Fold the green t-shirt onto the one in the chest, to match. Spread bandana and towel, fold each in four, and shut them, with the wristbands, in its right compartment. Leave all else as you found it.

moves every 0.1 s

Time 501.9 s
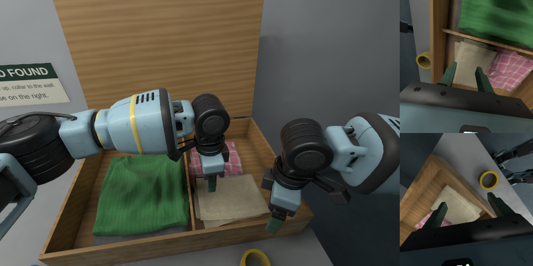C540 R545609304501600499456500410094e617552282 L507608324504600497486503599044e431554304 E500540

R493501474501517501500
R493501475501517501500
R493503479500517500500
R494505484500516500500
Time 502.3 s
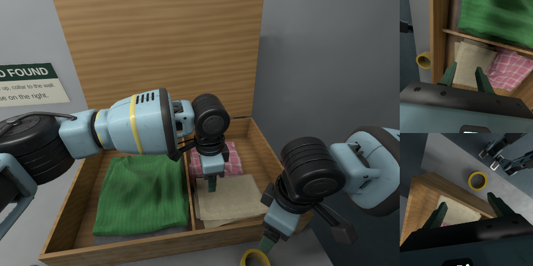C540 R542610294500600500434501424094e617554282 L507608324504600497486503599044e431554304 E500540

R495506486500515500500
R496506486500515501500
R495505486500515501500
R495505487499516500500e496502503
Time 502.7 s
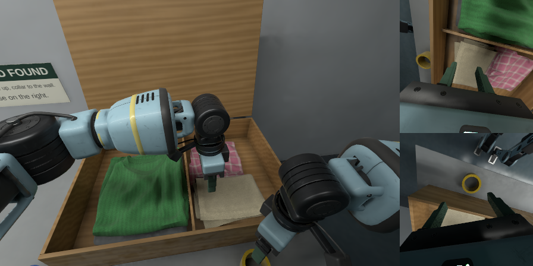C540 R540613289500600501421500439094e616556283 L507608324504600497486503599044e431554304 E500540

R495506487499515500500
R495508488500515500500
R497517493500513500500
R499526499500510500500
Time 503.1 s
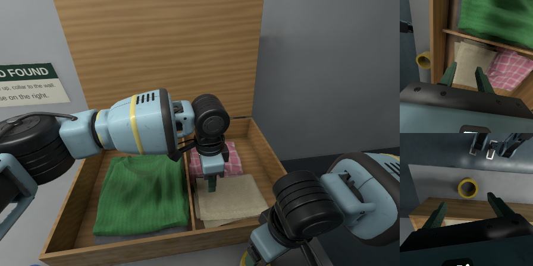C540 R538619284500600500408500460094e614560284 L507608324504600497486503599044e431554304 E500540

R499530501500509501500
R499528502500508501500
R500517501500505500500
R500506500
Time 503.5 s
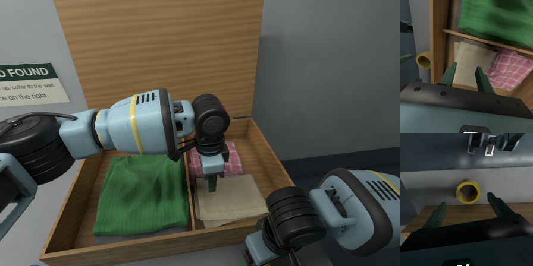C540 R538629285500600500405500469094e614567282 L507608324504600497486503599044e431554304 E500540

hold
hold
R499508499
R498516499
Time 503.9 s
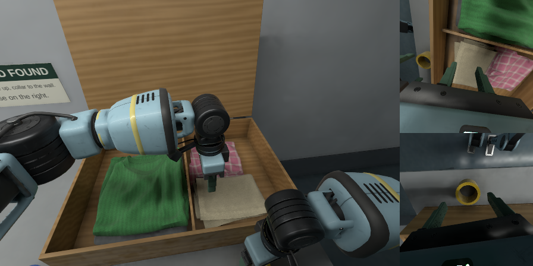C540 R538630285500600500405500469094e614567282 L507608324504600497486503599044e431554304 E500540

R498520498
R498519499500500501497e498508499
R499519499e498507499
R499519500500500500497
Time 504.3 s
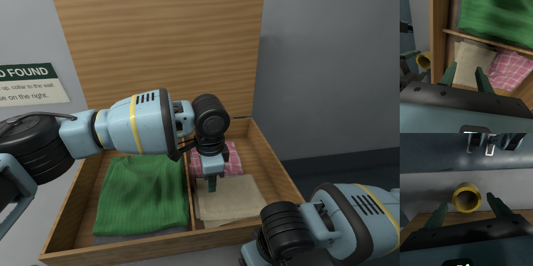C540 R537640284500600500405500469089e613571282 L507608324504600497486503599044e431554304 E500540

R499520500500500500500
R499518500
R500511500
hold
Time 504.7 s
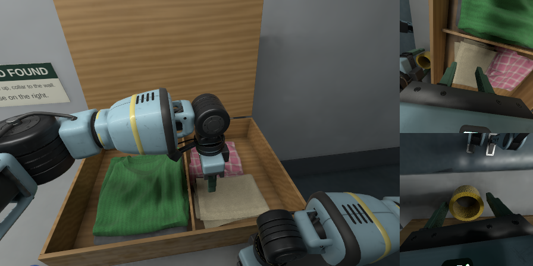C540 R537646284500600500405500469089e612575281 L507608324504600497486503599044e431554304 E500540

hold
R500500501500500500497
hold
R500500500500500500497
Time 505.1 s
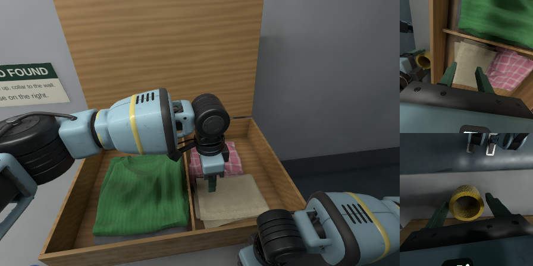C540 R537646284500600500405500469086e612575281 L507608324504600497486503599044e431554304 E500540

hold
R500499500500500500497
hold
R500500500500500500497
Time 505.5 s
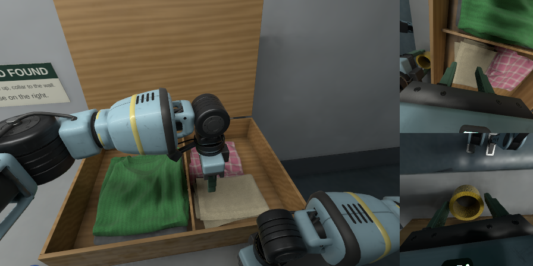C540 R537646284500600500405500469078e612575281 L507608324504600497486503599044e431554304 E500540

hold
R500500500500500500497
R500500500
R500500500500500500497
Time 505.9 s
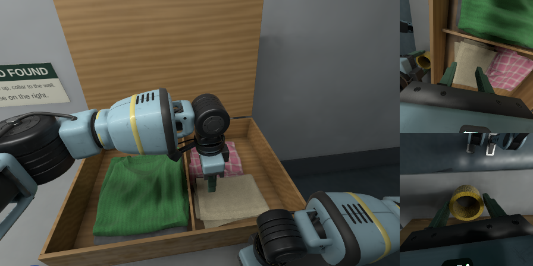C540 R537646284500600500405500469072e612575281 L507608324504600497486503599044e431554304 E500540

hold
R500500500500500500497
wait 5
R500500501
hold
hold
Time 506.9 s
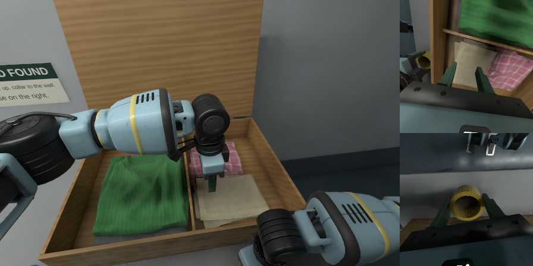C540 R537646284500600500405500469071e612575281 L507608324504600497486503599044e431554304 E500540

hold
R500491499
R500481499
R500477499
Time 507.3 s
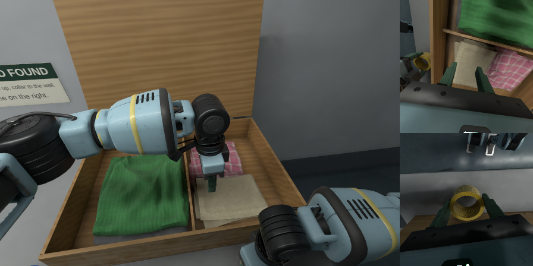C540 R537641284500600500405500468071e612573281 L507608324504600497486503599044e431554304 E500540

R501477499
R502472500500499500500e503483504
R502466501500498500500e503478505
R502463501500497500500
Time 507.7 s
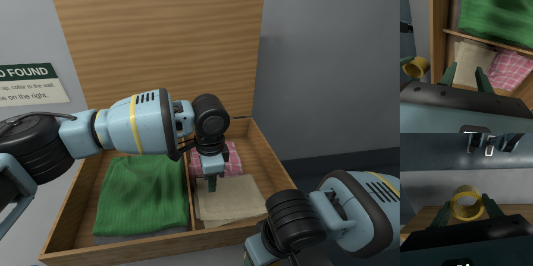C540 R537629284499600500406500467071e614566283 L507608324504600497486503599044e431554304 E500540

R502463501500497500500
R503463501500497499500
R503465503500496499500
R505477512500492500500
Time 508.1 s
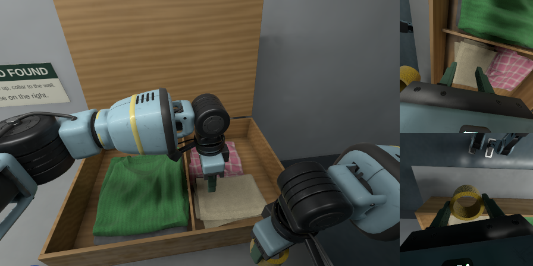C540 R538613285500600501407500462071e615557284 L507608324504600497486503599044e431554304 E500540

R508489520500487500500
R509494525500484499500
R509495526500484499500
R509495526500484500500
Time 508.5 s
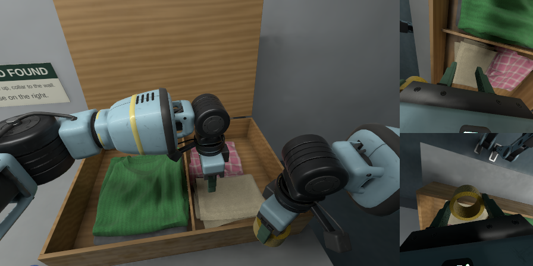C540 R542608296500600500420500441071e617554282 L507608324504600497486503599044e431554304 E500540

R509495526500484500500
R508497529501484499500e500493500
R507500534501483499500
R506502536501483500500
